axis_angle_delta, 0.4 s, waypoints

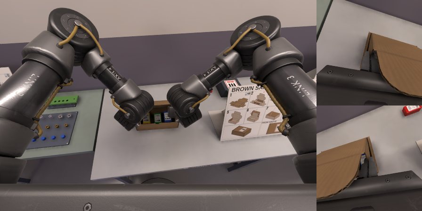R 492 -94 130, 61 5 -79, 3 -100 -4, 2. L 479 110 131, 61 4 -79, 11 -99 4, 2. Base. Head 0 54. Camera 122 0 687, 58 0 -81, 0 -100 0

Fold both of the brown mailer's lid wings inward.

right position: 0.0 0.1 0.0; rotation: 0.02 1.00 0.01 0.5; gripper: 0.0
left position: 0.0 -0.1 -0.2; rotation: -0.07 0.73 -0.68 0.4; gripper: 2.4
base: 0.0 0.0 0.0
